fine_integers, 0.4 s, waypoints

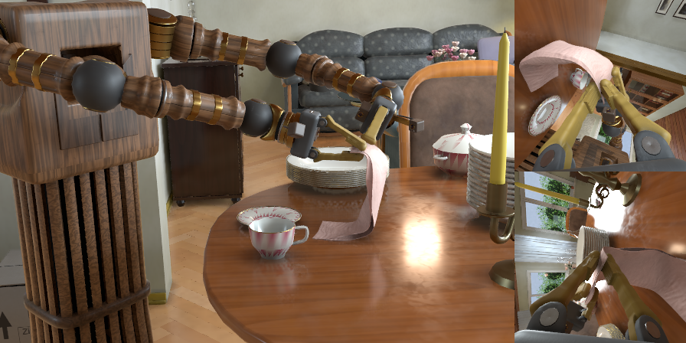R 631 246 173, 83 47 -29, -25 -14 -96, 2. L 598 323 171, 35 -89 -27, 52 -5 85, 2. Camera 1317 -727 450, -68 69 -26, 72 69 -4
63098,24573,17260,-16673,9676,-7208,244,59820,32299,17131,16788,7737,-780,204

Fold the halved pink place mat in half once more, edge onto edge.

63095,24544,16770,-16412,9544,-7291,47,59796,32408,16684,16909,7582,-575,37
